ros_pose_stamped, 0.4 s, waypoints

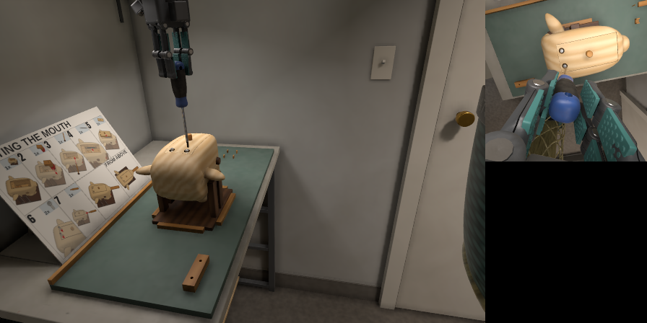R 717 -258 1233, -1 -1 -100, -32 -95 1, 31. Base. Camera 293 341 1329, 37 -83 -42, -92 -39 -4
pose: {position: {x: 0.7166, y: -0.2576, z: 1.2333}, orientation: {x: 0.987, y: -0.162, z: -0.005, w: 0.004}}
gripper: {position: 0.0309}
base: {forward: 0.0000, left: 0.0000, turn_left: 0.000}

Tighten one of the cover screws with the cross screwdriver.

pose: {position: {x: 0.7155, y: -0.2542, z: 1.2320}, orientation: {x: 0.963, y: 0.269, z: -0.007, w: 0.002}}
gripper: {position: 0.0000}
base: {forward: 0.0000, left: 0.0000, turn_left: 0.001}
